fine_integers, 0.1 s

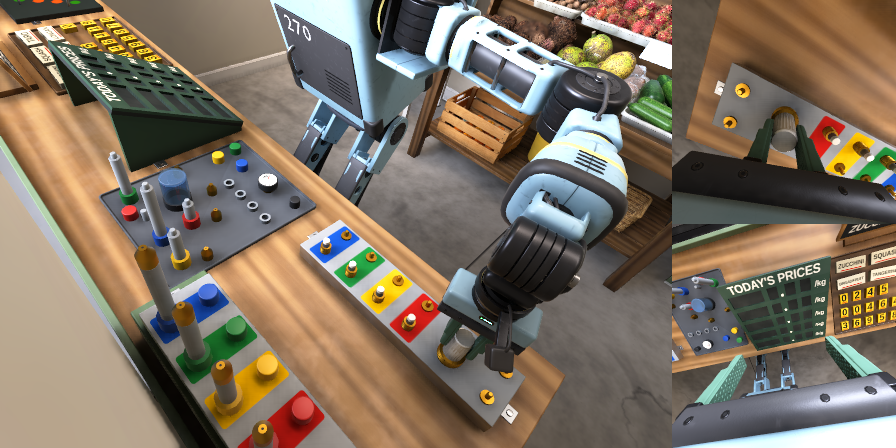R 438 -194 374, 0 0 -100, 0 -100 0, 110. L 391 667 71, 1 -1 -100, 26 -97 1, 29. Base. Camera 739 676 575, -53 -43 -73, -72 68 12
43835,-19430,37369,-31379,1,-46,11000,39128,66674,7074,31050,4065,86,2925,0,0,0

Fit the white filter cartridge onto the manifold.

43826,-19294,37393,-31390,0,-46,11000,38708,67355,6575,31139,4108,-5,2650,3,11,2
